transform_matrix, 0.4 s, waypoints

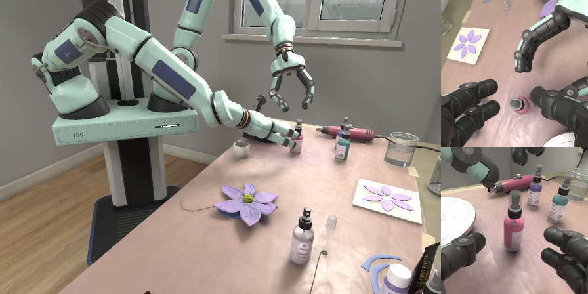R 458 471 837, -21 87 -44, 97 23 0, 74, tips 0 -49 177, 15 47 178, -15 47 178. L 428 523 928, 61 -5 -79, -43 -86 -27, 40, tips 0 32 177, 15 -31 178, -15 -31 178. Camera 1217 9 1180, -87 28 -41, 31 95 1
right matrix: -0.103 0.973 -0.208 0.458 0.429 0.232 0.873 0.471 0.898 0.001 -0.441 0.837; gripper: 0.074; thumb: 0.000 -0.049 0.177; index: 0.015 0.047 0.178; middle: -0.015 0.047 0.178
left matrix: 0.671 -0.428 0.606 0.428 -0.502 -0.863 -0.053 0.523 0.546 -0.268 -0.794 0.928; gripper: 0.040; thumb: 0.000 0.032 0.177; index: 0.015 -0.031 0.178; middle: -0.015 -0.031 0.178

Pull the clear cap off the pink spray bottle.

right matrix: -0.102 0.974 -0.201 0.454 0.430 0.225 0.874 0.491 0.897 0.002 -0.442 0.825; gripper: 0.063; thumb: 0.000 -0.044 0.177; index: 0.015 0.042 0.178; middle: -0.015 0.042 0.178
left matrix: 0.663 -0.427 0.615 0.430 -0.500 -0.864 -0.060 0.526 0.557 -0.268 -0.786 0.920; gripper: 0.035; thumb: 0.000 0.031 0.177; index: 0.015 -0.028 0.178; middle: -0.015 -0.028 0.178
